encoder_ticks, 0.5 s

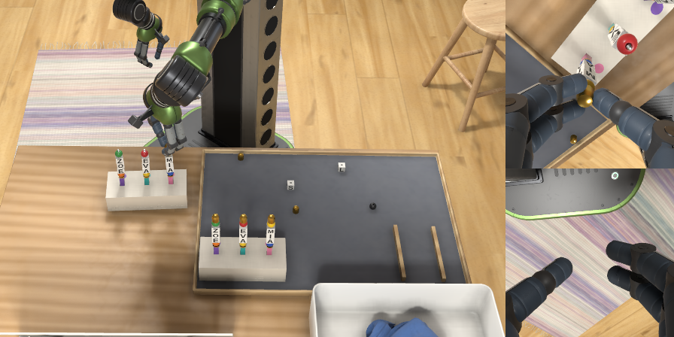R joints -21 -12 37 14 -63 10, 73 -199 641, 0 -1 -100, 100 0 0, 27, tips 0 -23 145, 12 22 147, -12 22 147. L joints 23 25 66 35 -112 64, 562 357 986, 0 0 -100, -19 -98 0, 4, tips 0 10 145, 12 -11 146, -12 -10 146. Torso joints 819. Base. Camera 1330 1181 2102, -54 -42 -73, -63 78 2
1815,1911,2465,2209,1327,2157,27,0,-23,145,12,22,147,-12,22,147,2305,2332,2801,2449,775,2772,4,0,10,145,12,-11,146,-12,-10,146,819,0,0,2048

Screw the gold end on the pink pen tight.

1815,1911,2464,2209,1327,2157,27,0,-23,146,12,21,147,-12,21,147,2310,2317,2825,2473,815,2849,0,0,4,142,12,-6,144,-12,-5,144,819,0,0,2048
